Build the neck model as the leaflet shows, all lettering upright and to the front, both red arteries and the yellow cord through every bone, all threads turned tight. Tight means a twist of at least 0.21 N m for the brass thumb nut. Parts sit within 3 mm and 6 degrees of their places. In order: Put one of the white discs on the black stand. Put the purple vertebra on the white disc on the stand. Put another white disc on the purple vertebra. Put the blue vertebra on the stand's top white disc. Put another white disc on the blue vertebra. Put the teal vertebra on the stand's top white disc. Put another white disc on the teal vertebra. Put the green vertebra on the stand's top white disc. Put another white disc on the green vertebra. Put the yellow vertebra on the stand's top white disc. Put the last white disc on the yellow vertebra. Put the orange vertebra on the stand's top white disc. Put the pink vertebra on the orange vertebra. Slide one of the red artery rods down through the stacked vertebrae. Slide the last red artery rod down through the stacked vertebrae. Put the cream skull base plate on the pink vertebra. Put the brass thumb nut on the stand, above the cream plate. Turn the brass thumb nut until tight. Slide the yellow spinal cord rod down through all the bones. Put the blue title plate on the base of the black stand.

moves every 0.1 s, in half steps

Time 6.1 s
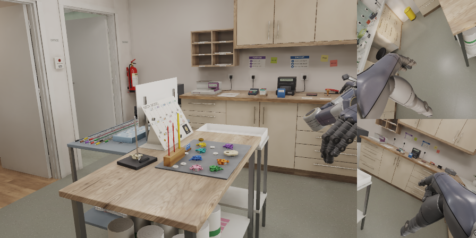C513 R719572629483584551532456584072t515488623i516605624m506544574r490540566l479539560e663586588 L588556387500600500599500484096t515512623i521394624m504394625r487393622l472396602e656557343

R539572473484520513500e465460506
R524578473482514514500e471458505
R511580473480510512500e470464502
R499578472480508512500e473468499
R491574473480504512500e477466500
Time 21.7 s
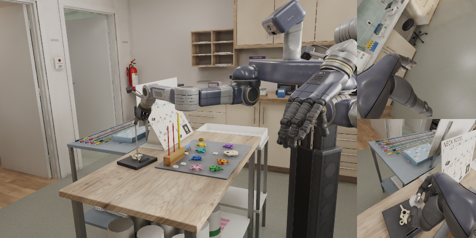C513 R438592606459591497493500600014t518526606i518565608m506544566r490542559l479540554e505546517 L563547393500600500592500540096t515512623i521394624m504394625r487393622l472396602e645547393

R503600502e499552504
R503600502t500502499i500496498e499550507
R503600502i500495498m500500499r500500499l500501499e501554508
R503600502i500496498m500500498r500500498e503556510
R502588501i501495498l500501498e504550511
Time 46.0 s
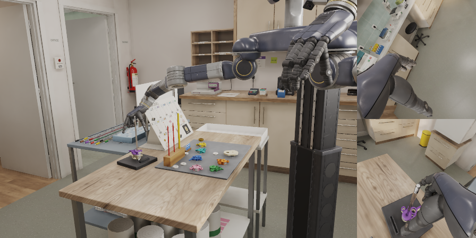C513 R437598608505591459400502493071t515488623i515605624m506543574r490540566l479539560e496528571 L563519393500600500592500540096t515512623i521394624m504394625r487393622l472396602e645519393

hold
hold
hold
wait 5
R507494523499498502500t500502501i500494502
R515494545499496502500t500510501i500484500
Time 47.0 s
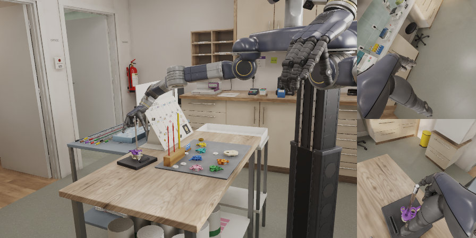C513 R437598610505591459400502493071t515488623i515604624m506543574r490540566l479539560e496528573 L563519393500600500592500540096t515512623i521394624m504394625r487393622l472396602e645519393

R548518553502486501500t500512501i500483497
R580548548503476502500t500513501i500488494
R597566538503470502500i501488483e526536548
R600570531502468501500i501489486e531538548
R605570529502468501500t500500497i501491490e535544546
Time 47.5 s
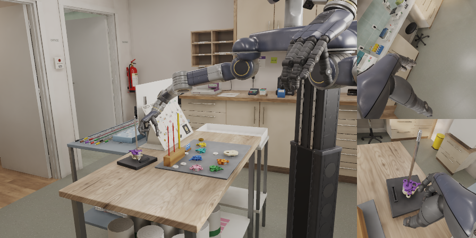C513 R457611622512592463404501471042t515504625i516578610m506543574r490540566l479539560e503537587 L563518393500600500592500540096t515512623i521394624m504394625r487393622l472396602e645519393

R605572529503470502500t500504493i500497497e538546545
R600570528502470504500t500510486i500498500
R594564526500472503500t501511484
R574550520502478501500t501510487
R549532513502484501500t499499502i500498499m500500499
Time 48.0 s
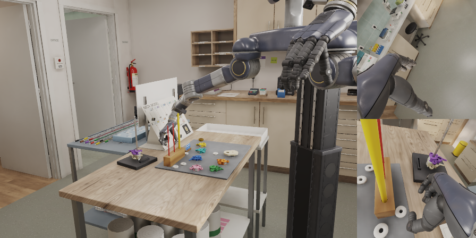C513 R483629629519593469415499447028t516516608i516574608m506543574r490540566l479539560e515549599 L563518393500600500592500540096t515512623i521394624m504394625r487393622l472396602e644519393

R525516507t499497502i500501500m500501500
R509504502t500502498i500500499m500500501
Rt501507494i500498499m500500499r500500499l500500499
Rt501509495i501495499m500500497r500500497l500500497
Rt501501499i500501501m500499500r500500501l500501500
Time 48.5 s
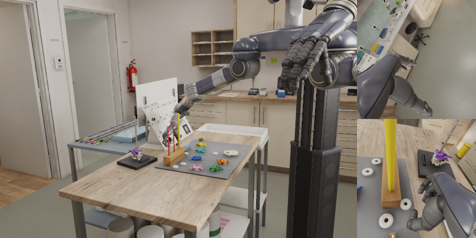C513 R486631630520593470417499444022t516521606i517572606m506544573r490540565l479539558e517550601 L563519393500600500592500540096t515512623i521394624m504394625r487393622l472396602e644519393

Rt500499500m500500501l500500501
R505506494m500500502
R511522486
R515536478
R513542480
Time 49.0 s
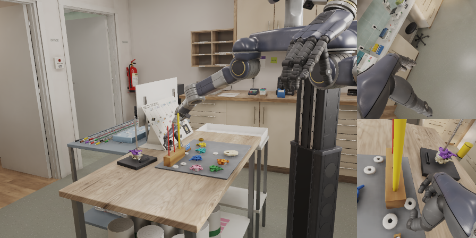C513 R487636628520593470417499444024t516520606i517574608m506544574r490540566l479539559e517553599 L563519393500600500592500540096t515512623i521394624m504394625r487393622l472396602e644519393

R511540486
R507526495
R503514500
hold
hold
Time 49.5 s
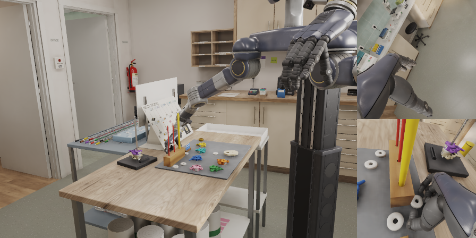C513 R488642626520593470417499444024t517520606i517574608m506544574r490540566l479539559e520556599 L563518393500600500592500540096t515512623i521394624m504394625r487393622l472396602e644519393

hold
Rt500499501
Rt501507500i501492500
Rt501511500i501488500
hold
Rt500508500
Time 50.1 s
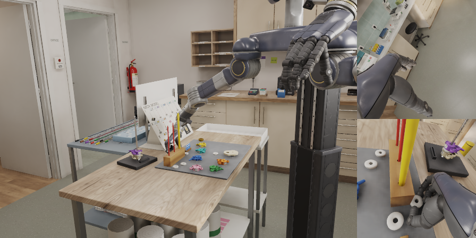C513 R488642626520593470417500444014t518526606i517565608m506544574r490540566l479539559e520556599 L563519393500600500592500540096t515512623i521394624m504394625r487393622l472396602e644519393

Rt499497500i500499499r500500499
Rt499499499i501497498m500500498r500500498l500500498
Rt499501498i501494497m500500497r500500497l501500497
Ri501495498m500500497r500500497
Rt500506499i501494498m500500497r500500497l501501497
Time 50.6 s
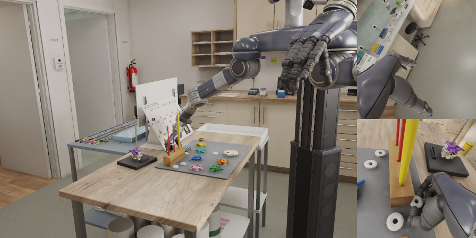C513 R488642626520593470417500444014t518525606i518564607m506544572r490540564l479539557e519556599 L563519393500600500592500540096t515512623i521394624m504394625r487393622l472396602e644519393

Ri501493498m500500497r500500497
Rm500500497r500500497l500500498
Rm500500497r500500497l500500498
hold
Rm500500497r499501497l500501498
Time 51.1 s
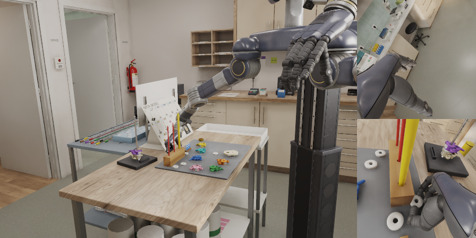C513 R488642626520593470417500444013t518526607i517565608m506544567r491540559l479540554e520556599 L563519393500600500592500540096t515512623i521394624m504394625r487393622l472396602e644519393

R500490500
R499468502m500500497l500501498e475478490
R489440504500502500500t499503498m500501498r500501498
R475420503500508500500t499501499i501495498l500501499
R453412504500516500500m500501501r500501500l500500501
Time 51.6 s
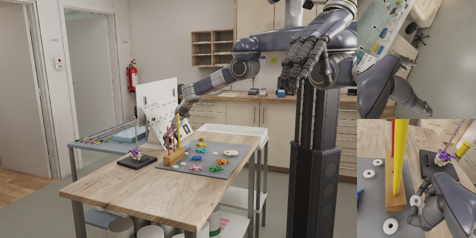C513 R486633626519593470416500446013t518527607i517565608m506544564r490541557l478541551e512549595 L563518393500600500592500540096t515512623i521394624m504394625r487393622l472396602e644519393

R431414504500528500500i501494498m500500501r500501501
R415416504498534499500i501495498e466442476
R411414503498536499500m500500501r500500501
R413414500500538500500m500500502r500500501l501500501
R414414493502538501500t499501499
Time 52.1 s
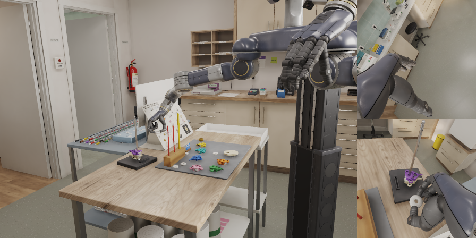C513 R462607627509593465403500476013t518526607i518565608m506545565r490542558l478541553e502534587 L563518393500600500592500540096t515512623i521394624m504394625r487393622l472396602e644519393

R416412484500538500500r500500501e470440448
R419412474500538500500
R427416460500536500500
R436422445502532501500t500501499
R453436443502526501500t500502499
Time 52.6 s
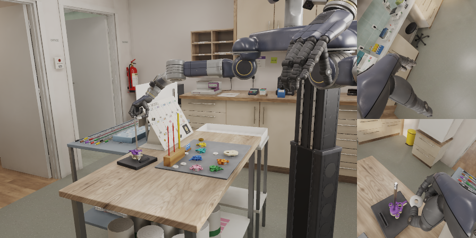C513 R440584618496593464400500510014t517526607i518565608m506545566r490542559l479541553e495520568 L563519393500600500592500540096t515512623i521394624m504394625r487393622l472396602e645519393

R473456451500518500500i501495498m500500499e494468434
R489476469500510500500t500503498i501494497m500500498r500500499l500500499
R499490489500504500500r500501498
Rt499501499i500496498r500500499
Rm500500501
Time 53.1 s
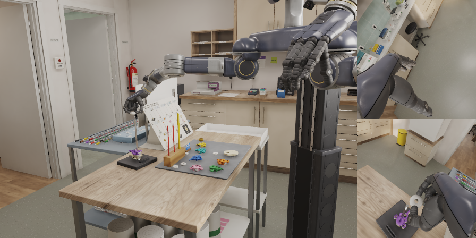C513 R436578610493593465402500519013t518526607i518565608m506545565r490542557l478541552e494515558 L563519393500600500592500540096t515512623i521394624m504394625r487393622l472396602e645519393

Rr500499501l500500501
R506500492t500501499m500500502
R513500480
R516504477
R512512484
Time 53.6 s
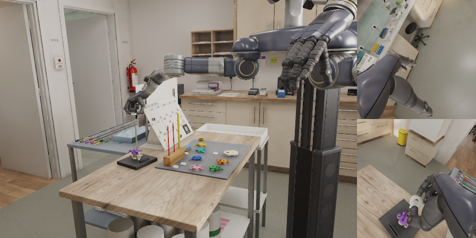C513 R437578607493593465402500519014t518526606i517565608m506545567r490541558l478541553e494515554 L563519393500600500592500540096t515512623i521394624m504394625r487393622l472396602e644519393

R508516493
R503516500
R502512501
R502506501
hold
